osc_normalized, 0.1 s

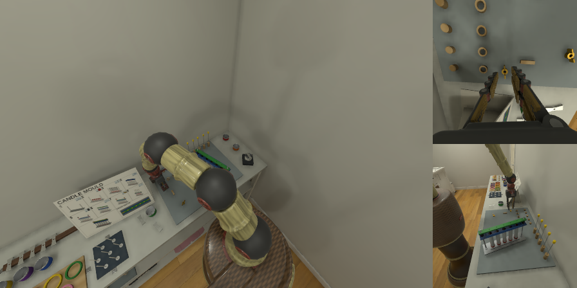R 627 179 66, 0 -1 -100, -99 -12 0, 34. Base. Camera 43 148 1057, 52 -39 -76, -60 -80 1

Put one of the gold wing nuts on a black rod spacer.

[0.000, -0.005, 0.000, 0.000, 0.000, 0.000, 0.49, 0.000, 0.000, 0.000]
